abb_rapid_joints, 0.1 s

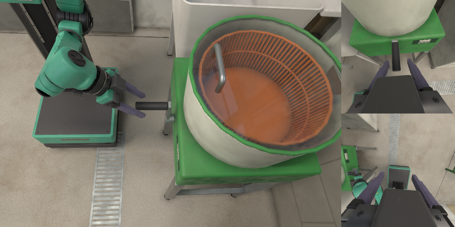R joints 121 6 -93 78 120 -97 73, 451 48 1025, 0 0 -100, 0 -100 0, 80. L joints -12 -9 -2 122 -51 -103 75, 307 359 763, -1 64 -77, 100 1 -1, 53. Torso joints 659. Camera 610 386 1338, -43 9 -90, 4 100 8
T_ROB_R: MoveAbsJ [120.6,6.1,-92.9,77.9,119.8,-96.7,72.8], vmax, fine, tool0;
T_ROB_R: g_MoveTo 80.0;
T_ROB_L: MoveAbsJ [-12.3,-8.6,-1.9,121.8,-50.6,-103.3,75.0], vmax, fine, tool0;
T_ROB_L: g_MoveTo 52.9;
Set_torso [659.4];

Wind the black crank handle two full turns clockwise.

T_ROB_R: MoveAbsJ [120.6,6.1,-92.9,77.8,119.7,-96.7,72.7], vmax, fine, tool0;
T_ROB_L: MoveAbsJ [-15.3,-7.4,2.3,119.6,-46.8,-97.4,76.6], vmax, fine, tool0;
T_ROB_L: g_MoveTo 45.0;
